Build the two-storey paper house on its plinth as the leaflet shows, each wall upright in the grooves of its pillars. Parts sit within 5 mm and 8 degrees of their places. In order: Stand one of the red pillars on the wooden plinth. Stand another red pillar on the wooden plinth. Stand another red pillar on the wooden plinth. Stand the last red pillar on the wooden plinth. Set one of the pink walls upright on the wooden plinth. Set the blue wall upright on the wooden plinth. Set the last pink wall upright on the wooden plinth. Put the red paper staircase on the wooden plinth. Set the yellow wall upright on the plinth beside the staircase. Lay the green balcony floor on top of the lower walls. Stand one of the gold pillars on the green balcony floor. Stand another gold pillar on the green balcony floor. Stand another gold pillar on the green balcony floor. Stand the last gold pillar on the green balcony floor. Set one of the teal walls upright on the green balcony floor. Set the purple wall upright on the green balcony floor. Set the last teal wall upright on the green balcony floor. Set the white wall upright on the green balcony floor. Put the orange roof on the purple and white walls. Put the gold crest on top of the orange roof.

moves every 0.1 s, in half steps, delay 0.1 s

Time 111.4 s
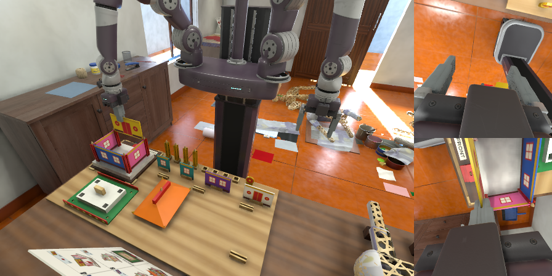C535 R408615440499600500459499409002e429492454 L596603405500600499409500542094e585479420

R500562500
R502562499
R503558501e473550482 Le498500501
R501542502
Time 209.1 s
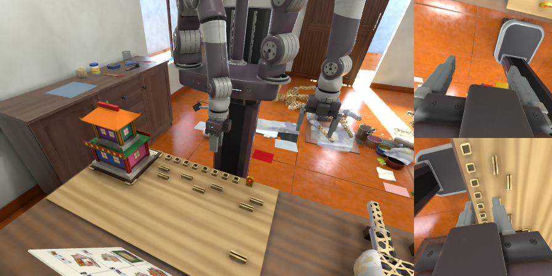C535 R512620400499600500459499409033e499500431 L596603405500600499409500542094e585479420

R613568475
R611572475
R601572477
R575564484
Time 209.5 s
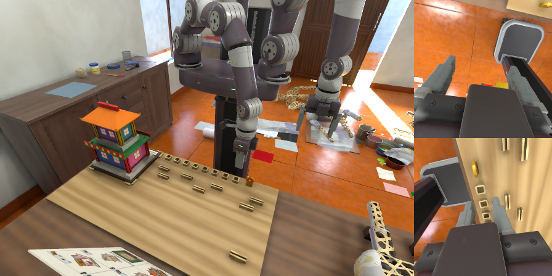C535 R536635394499600500459500409033e514517427 L596603405500600499409500542094e585478421

R546548492
R519526497
hold
hold
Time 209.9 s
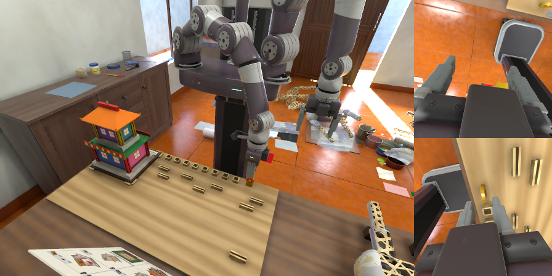C535 R544644392500600500459500409033e521529426 L596603405500600499409500542094e585478421

hold
R500518500
R500538500
R498546501
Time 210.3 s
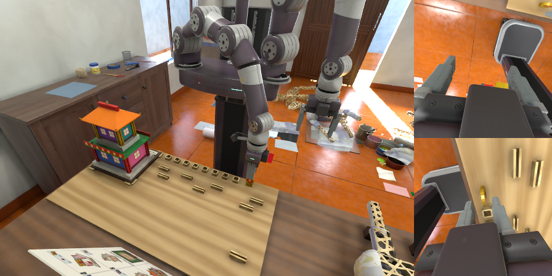C535 R545646392500600500459500409033e521531426 L596603405500600499409500542094e585478421

R500540500
R500524500
R498508501
hold
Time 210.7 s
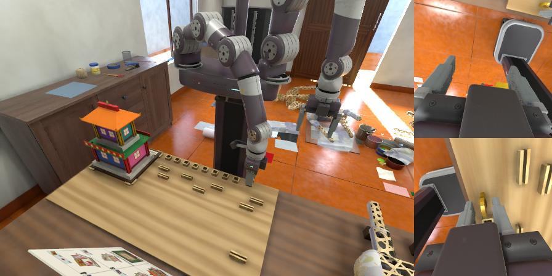C535 R545653392500600500459500409033e522539425 L596603405500600499409500542094e585478421

hold
hold
R501498502500500500467
hold
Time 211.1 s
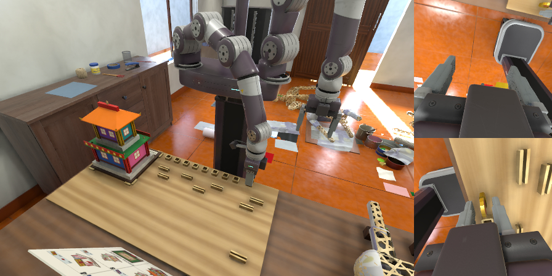C535 R545654392500600499459500409032e521539425 L596603405500600499409500542094e585478421

hold
hold
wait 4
R496498502
hold
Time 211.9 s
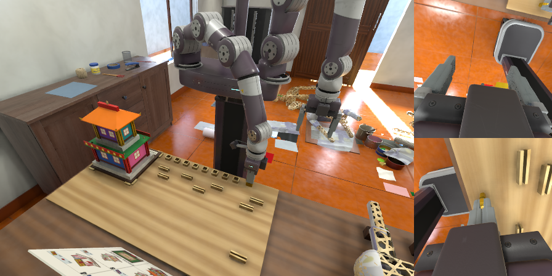C535 R545653392500600500459500409005e522539425 L596603405500600499409500542094e585478421

hold
R497472504
R491444505
R461422511
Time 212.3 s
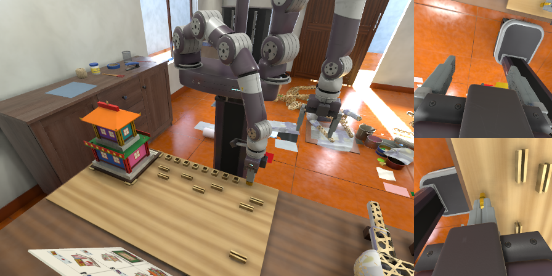C535 R544650392501600499459499409005e521537425 L596603405500600500409500542094e585478421

R429412519
R405410524
R393416528
R388420531
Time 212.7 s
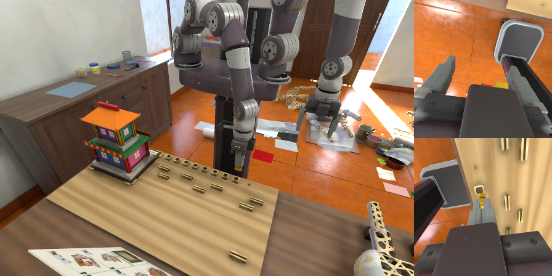C535 R529632396501600499459499409005e513517427 L596603405500600500409500542094e585478421

R388424531
R387426529
R385426530
R383428531
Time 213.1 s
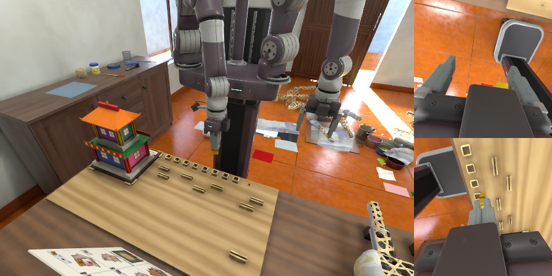C535 R506616401501600499459499409005e497499432 L596603405500600500409500542094e585479420

R383430531
R383432531
R382432529
R381434532
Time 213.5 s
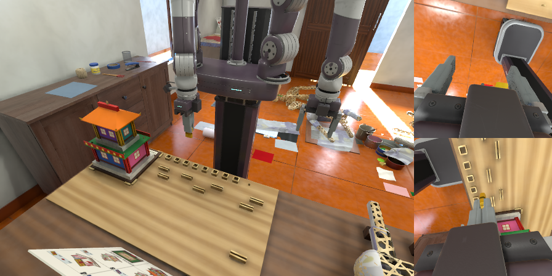C535 R481602407501600499459499409005e481485441 L596603405500600499409500542094e585479420

R381436532
R380436530
R379438531
R379440531
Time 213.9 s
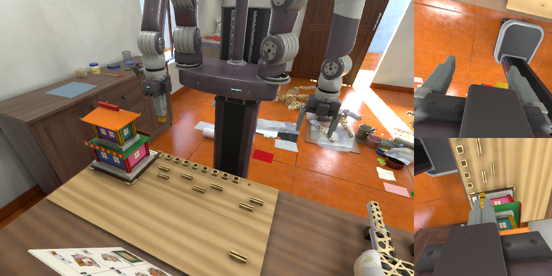C535 R456588412501600499459499409005e470477453 L596603405500600499409500542094e585479420

R377442532
R376446530
R373450529
R372458532
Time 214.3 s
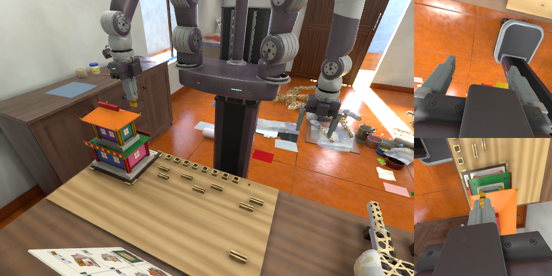C535 R431576418501600499459499409005e462473461 L596603405500600499409500542094e585479420

R379472531
R409496524
R443514516
R473514509
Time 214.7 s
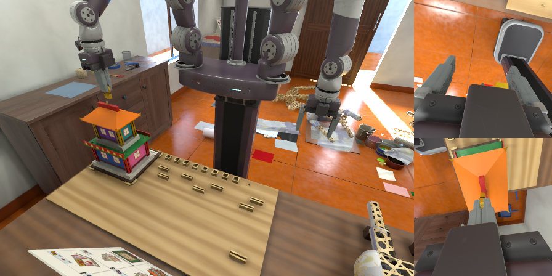C535 R408573424500600499459500409005e450476461 L595603405500600499409500541094e585479420

hold
hold
hold
hold
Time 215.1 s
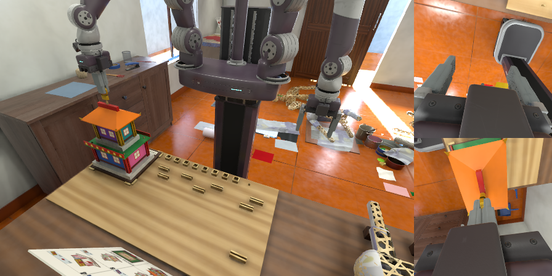C535 R407574424499600500459499409005e449476461 L596603405500600499409500541094e585479420

hold
R500502500499500498500
R500504500500500496500
R498506501
R499510503501500497500
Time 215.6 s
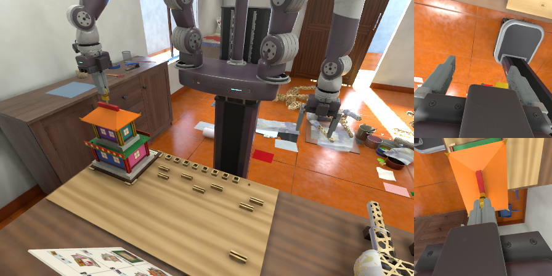C535 R407575424501600500459500409005e449477461 L596603405500600499409500542094e585479420

R501510502
R501510502
R500510500
R501510502
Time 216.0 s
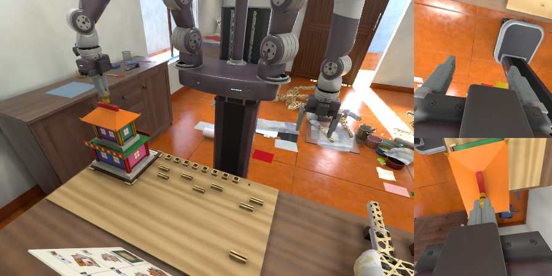C535 R407577424502600500459501409005e447478460 L596603405500600499409500542094e585479420

R501508502
R501508502
R500508500
hold
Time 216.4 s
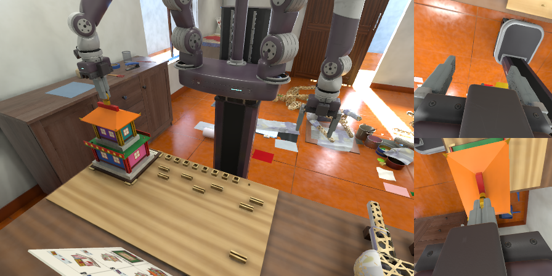C535 R407579424502600500459501409005e447479459 L596603405500600499409500542094e585479420

R501502502
hold
hold
R500502500500500500519
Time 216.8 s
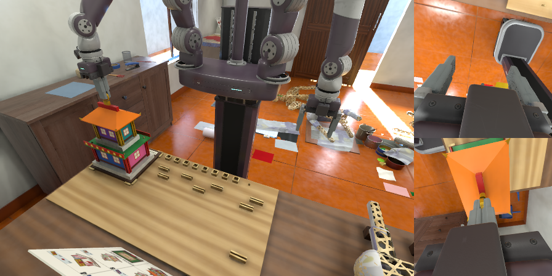C535 R407580424502600500459501409005e447479459 L596603405500600499409500542094e585479420

hold
hold
hold
R501496502
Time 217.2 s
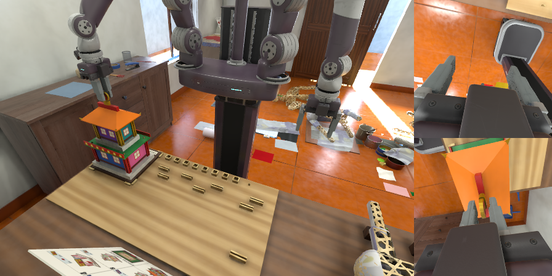C535 R407580424502600500459501409024e446479459 L596603405500600499409500542094e585479420

hold
hold
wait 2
R499474503
R500448504
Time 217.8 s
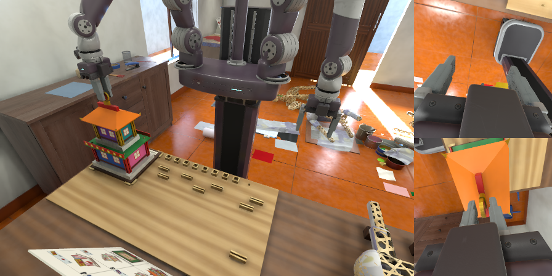C535 R407580424502600500459501409024e447479459 L596603405500600499409500542094e585479420

R502426526500504500500
R502422553500508500503
R504450590500512500500
R505486619500518500540
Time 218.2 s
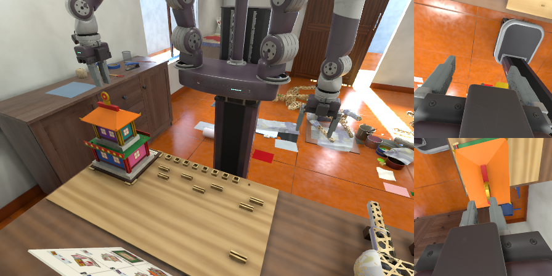C535 R407566429501600500456500410027e452473466 L596603405500600500409500542094e585479420

R503512633502520499540e523478553
R504524635503520501538e515484546
R504530631503520501500e509488538 Le496502505
R508536629503520501500e500496536
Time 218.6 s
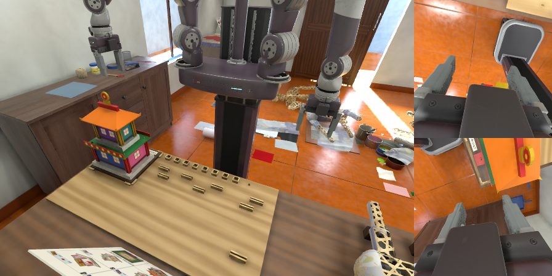C535 R407567455501600499445499417067e458468477 L596603405500600499409500542094e586478420

R507542627503520501500e490502532
R505544619503518501500e482508532
R505542588503514501500e479512524
R503536555503510501500e479512515
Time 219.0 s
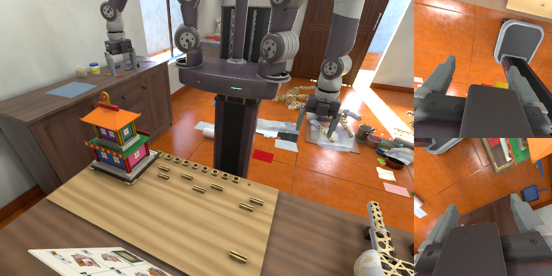C535 R408576484500600498432499426094e455469486 L596603405500600499409500542094e585479421

R502522526e486508507
Re494502501
hold
hold
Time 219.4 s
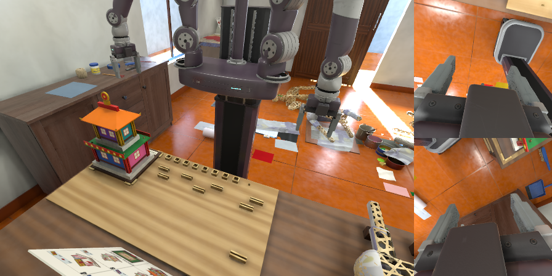C535 R408580488500600499430499428094e453470487 L596603405500600499409500541094e585479421

R501500502
hold
hold
hold
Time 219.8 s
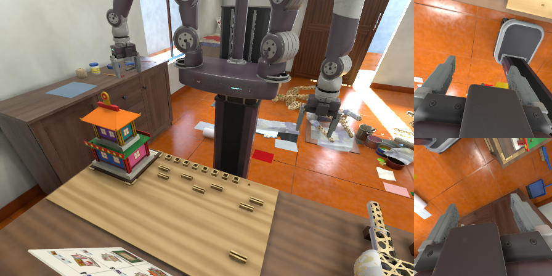C535 R408580489500600499430499428094e453470487 L596603405500600499409500542094e585479421

hold
hold
hold
hold
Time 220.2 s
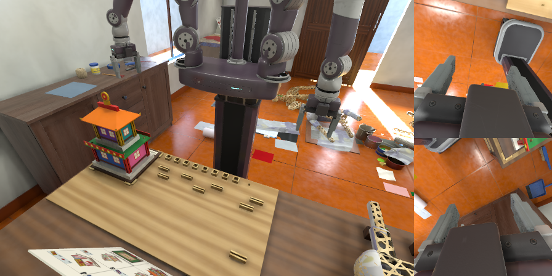C535 R408580489500600499430499428094e453470487 L596603405500600499409500542094e585479421

done
